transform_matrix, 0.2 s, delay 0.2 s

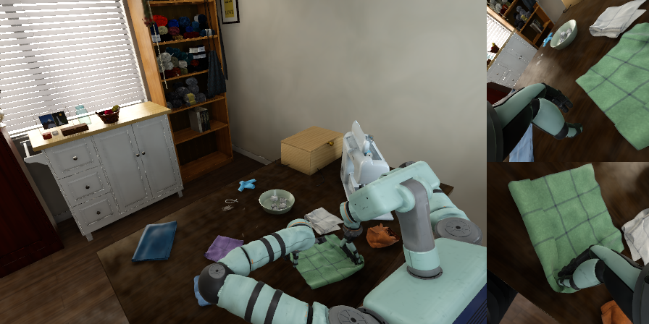R 372 -127 34, -67 -6 -74, 74 6 -67, 0, tips 12 33 105, 19 42 105, 3 41 106. L 484 89 80, -14 2 -99, -98 16 14, 32, tips 13 -17 104, 17 -62 105, 3 -62 105. Base. Camera -24 540 845, 76 -44 -47, -54 -84 -8
right matrix: -0.083 0.741 -0.667 0.372 0.997 0.057 -0.060 -0.127 -0.007 -0.669 -0.743 0.034; gripper: 0.000; thumb: 0.012 0.033 0.105; index: 0.019 0.042 0.105; middle: 0.003 0.041 0.106
left matrix: -0.161 -0.977 -0.140 0.484 -0.987 0.159 0.025 0.089 -0.002 0.142 -0.990 0.080; gripper: 0.032; thumb: 0.013 -0.017 0.104; index: 0.017 -0.062 0.105; middle: 0.003 -0.062 0.105
base: 0.000 0.000 0.000

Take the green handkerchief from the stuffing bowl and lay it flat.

right thumb: 0.014 0.047 0.101; index: 0.017 0.034 0.102; middle: 0.004 0.037 0.104
left matrix: -0.211 -0.975 -0.077 0.473 -0.978 0.210 0.017 0.051 -0.001 0.079 -0.997 0.056; thumb: 0.012 -0.017 0.104
